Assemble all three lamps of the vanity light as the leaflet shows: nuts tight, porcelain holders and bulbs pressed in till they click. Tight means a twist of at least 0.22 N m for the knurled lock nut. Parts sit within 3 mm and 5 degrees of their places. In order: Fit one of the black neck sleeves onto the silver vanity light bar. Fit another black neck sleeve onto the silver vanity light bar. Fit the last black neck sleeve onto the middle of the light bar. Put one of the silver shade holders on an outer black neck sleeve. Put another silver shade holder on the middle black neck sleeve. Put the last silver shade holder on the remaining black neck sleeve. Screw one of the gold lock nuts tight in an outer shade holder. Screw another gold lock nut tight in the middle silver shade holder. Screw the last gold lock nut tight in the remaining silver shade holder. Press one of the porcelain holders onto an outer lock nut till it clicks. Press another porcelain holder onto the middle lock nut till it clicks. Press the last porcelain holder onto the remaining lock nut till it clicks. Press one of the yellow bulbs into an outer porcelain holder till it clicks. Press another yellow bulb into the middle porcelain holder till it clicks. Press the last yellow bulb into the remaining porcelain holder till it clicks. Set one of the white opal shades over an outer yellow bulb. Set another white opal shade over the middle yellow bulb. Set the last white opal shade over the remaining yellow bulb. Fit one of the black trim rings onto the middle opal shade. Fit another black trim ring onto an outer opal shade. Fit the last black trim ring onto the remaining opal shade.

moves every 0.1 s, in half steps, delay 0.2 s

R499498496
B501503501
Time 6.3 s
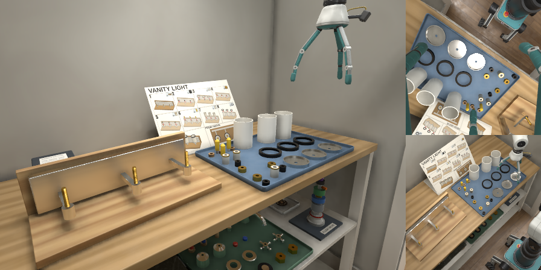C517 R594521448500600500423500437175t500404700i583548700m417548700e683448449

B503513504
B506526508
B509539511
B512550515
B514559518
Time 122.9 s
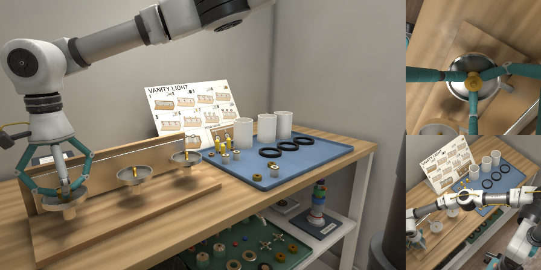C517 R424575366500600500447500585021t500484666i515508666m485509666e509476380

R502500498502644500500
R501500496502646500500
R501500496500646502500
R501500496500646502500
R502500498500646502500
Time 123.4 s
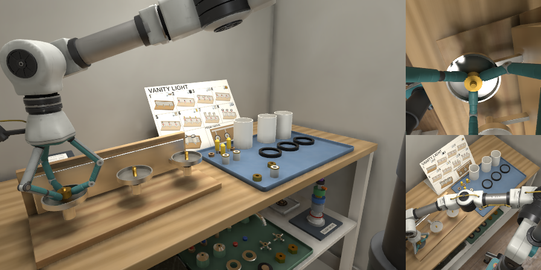C517 R424575366500600500533500594021t500483666i515508666m485509666e508476380

R502500498500646500500
R502500498500646500500
R501500496500646500500
R503500495500646500500
R503500495500646500500
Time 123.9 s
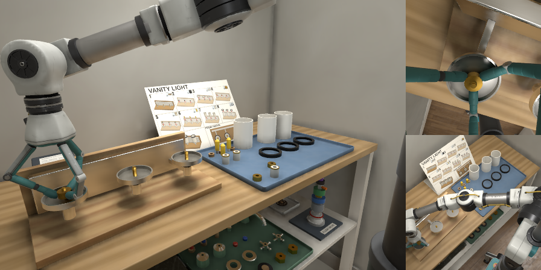C517 R424575366500600500596500526021t500483666i515508666m485509666e509476380

R501500496500646500500
R501500496500646500500
R501498496500646500500
R501498496500646500500
R501498496500644500500
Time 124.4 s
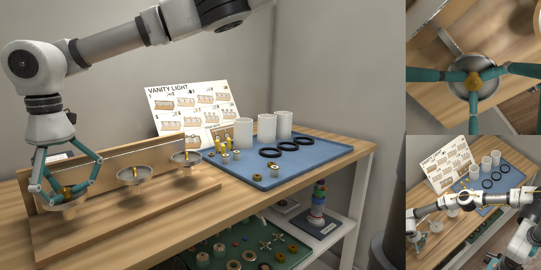C517 R424575366500600500576500436021t500483666i515508666m485508666e509477380

R501498496502644500500
R501498496502646500500
R501498496502646500500
R502498498500646500500
R502498498500646502500
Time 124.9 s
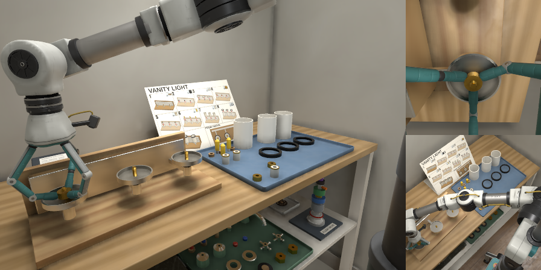C517 R424575366500600500491500400021t500483666i515508666m485508666e509477380

R502498498500646502500
R502498498500638500500
R502498498500602500500
R501498496500562500500
Rt500505499i492497497m507496497
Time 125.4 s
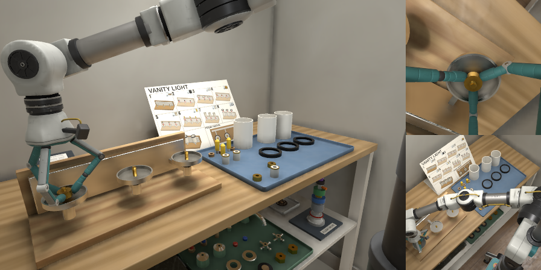C517 R424575366500600500414500449021t500483666i515508666m485508666e509477380

hold
hold
Rt500506497i492497496
Rt500505498i493497497m506496497
R502500498500496500500t500502499i498499499m502499499
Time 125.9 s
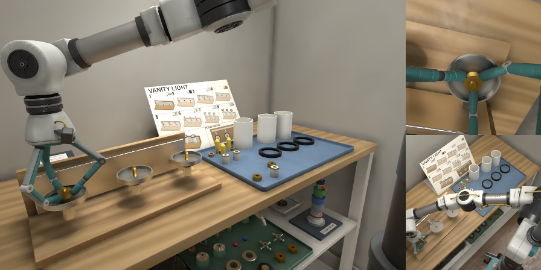C517 R424575366500600500406500466021t500483667i515508666m485509666e509477380

R502500498500494500500t500499500i501500500m499500500
R502500498500492500500t500498500i501501500m499501500
R502498498500490500500t500498500i502501500m499501500
R502498498500484500500t500498500i502501500m498501500
R502494498500470500500t500496500i504502500m496502500
R502494500502436500500t500496500
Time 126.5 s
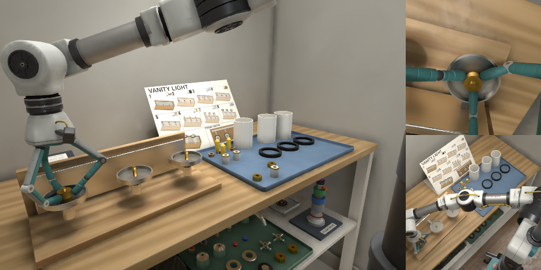C517 R424575366500600500408500461026t500480667i517509667m483510667e509477380

R502494500502400500500
R502498500502372500500i501501501m499501501
R502498498500358500500
R502498498500352500500
R502498498500350500500
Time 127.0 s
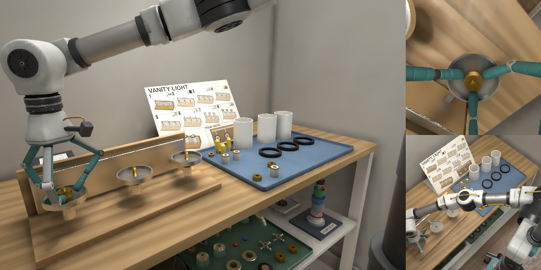C517 R424575366500600500448500415035t500476667i520512667m479512667e509476380

R502498498500350500500
R502498498502350500500
R502498498502350500500
R502498498502348500500
R502496498500348500500
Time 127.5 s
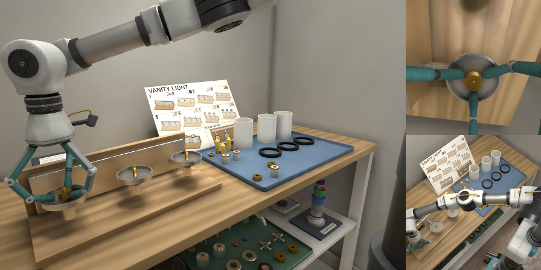C517 R424575366500600500543500410035t500476667i520512668m479512668e509476380

R502496498500348500500
R502498498500350500500
R502498500500350500500
R502498500500350500500
R502498498500350500500
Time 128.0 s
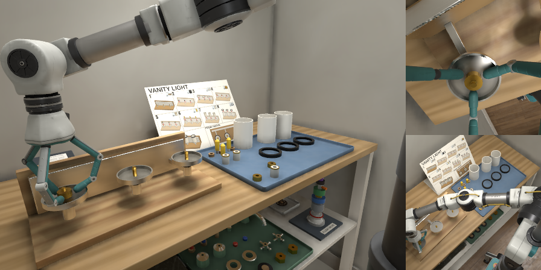C517 R424575366500600500599500487035t500476667i520512668m479512668e509476380

R502498498500350500500
R502498498500350500500
R502498498500348500500
R502498498500348500500
R502496498500348500500
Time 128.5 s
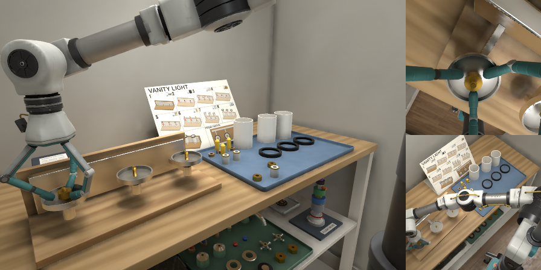C517 R424575366500600500565500576035t500476667i520512668m479512668e509476380

R502496498500350500500
R502496498500350500500
R502498498500350500500
R502498498500350500500
R502498498500356500500
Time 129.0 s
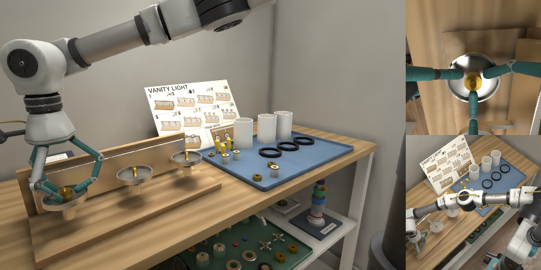C517 R424575366500600500471500596035t500476667i520512668m479512668e508476380

R502498498500394500500
R502498498500436500500
hold
hold
hold
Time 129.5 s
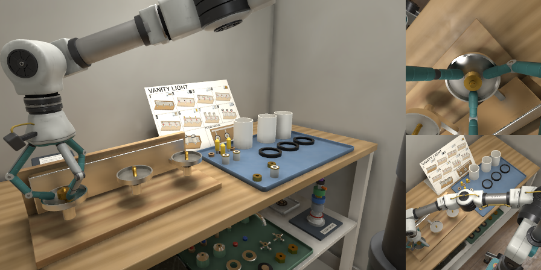C517 R424575366500600500418500557035t500476667i520512668m479512668e508476380

hold
R504498497500504500500t500502500i497499500m502499500
R504498497500506500500t500505500i496497500m504498500
R504498497500510500500i496497500m504498500
R502496498502516500500t500504500i496497500m504497500
R502496498502526500500t500504500i495498500m504497500
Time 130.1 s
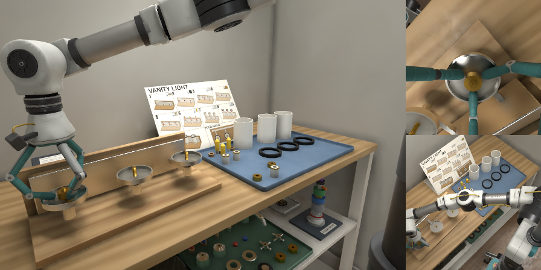C517 R424575366500600500418500558028t500480667i517510668m482511667e509476380

R502496498500542500500t500505500i499500500m504497500
R502498500500574500500t500502499i497499498m503499498
R502498500500606502500t500506496i492496495m508495495
R502498498500630502500t500510493i486493492m512492492
R502498498500642502500t500511493i486493492m512492492
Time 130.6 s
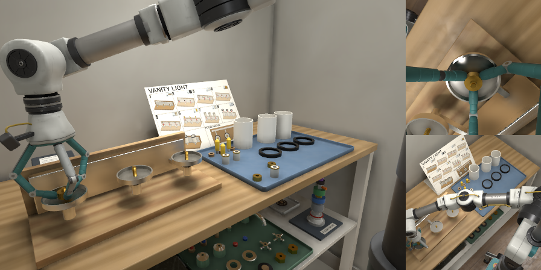C517 R424575366500600500437500577023t500482668i516508668m485510668e508476380

R502496498500646500500t500510494
R502496498500648500500
R502496498500648500500
R502496498500648500500
R502496498500648500500
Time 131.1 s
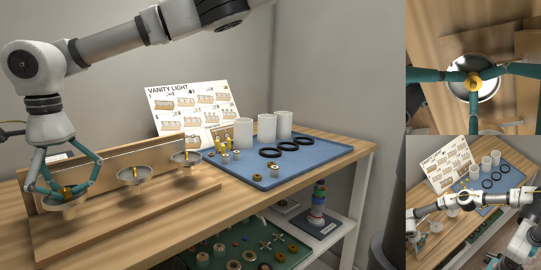C517 R424575366500600500525500597021t500484666i515508667m485509667e508476380

R502496498500650500500
R502496498500650502500
R502496498500650502500
R502496498500648502500
R502496498500648500500
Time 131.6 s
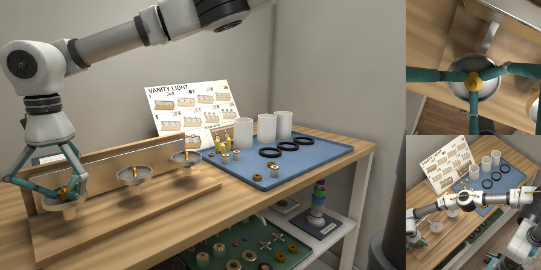C517 R424575366500600500594500533021t500484666i515508667m485509667e509476380

R502496498500648500500
R502496498500648500500
R502496498500648500500
R502496498500648500500
R502496498500648500500
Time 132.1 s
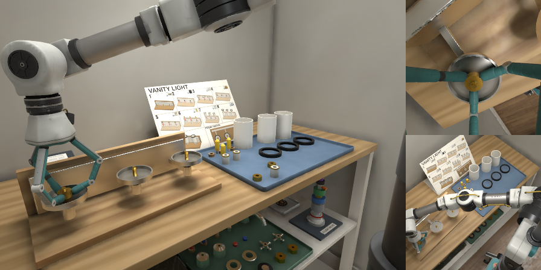C517 R424575366500600500580500440021t500484666i515508667m485509667e509477380

R502496498500650500500
R502496498502650500500
R502496498502650500500
R502496498502648500500
R502496498500648500500
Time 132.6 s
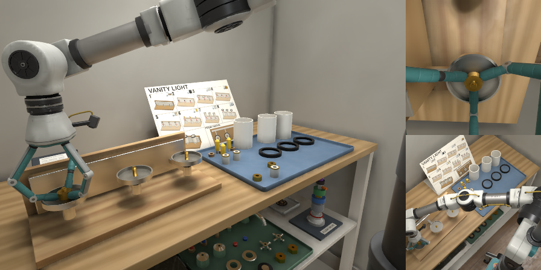C517 R424575366500600500494500400021t500484666i515508667m485509667e509477380

R502496498500648500500
R502496498500642500500
R502496498500606500500
hold
hold
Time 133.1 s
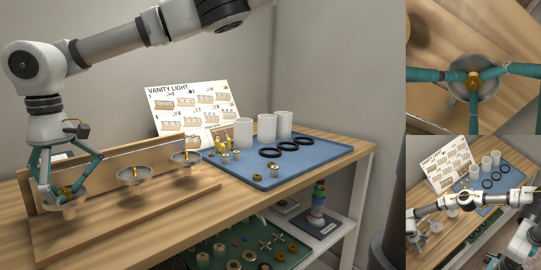C517 R424575366500600500414500448021t500484666i515508667m485509667e509477380

hold
hold
hold
R502496498502498500500t500507497i489495495m509494495
R502496498502494500500t500502499i496498499m503498499
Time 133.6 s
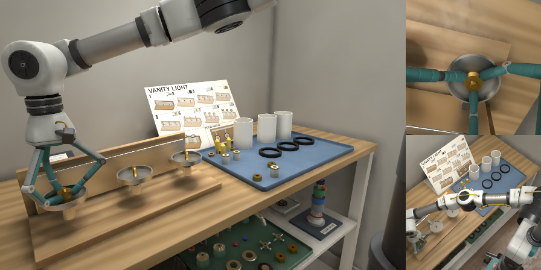C517 R424575366500600500406500465021t500484666i515508667m485509667e509477380

R502496498502492500500t500499500i500500501m499500500
R502496498500490500500t500499500i501501500m499501500
R502498498500484500500t500499499i502501499m499501499
R502498498500472500500t500498499i502501499m498501499
R502498498500436500500t500495500i505503500m496502500
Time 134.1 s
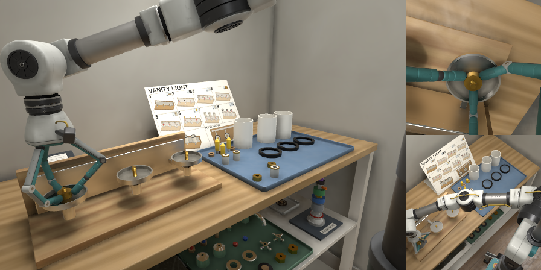C517 R424575366500600500408500460025t500481667i516509668m484510667e509477380

R502498498500400500500t500495501
R502498498500372500500t500497501i503502500
R502498500500358500500
R502498500502352500500
R502498498502350500500
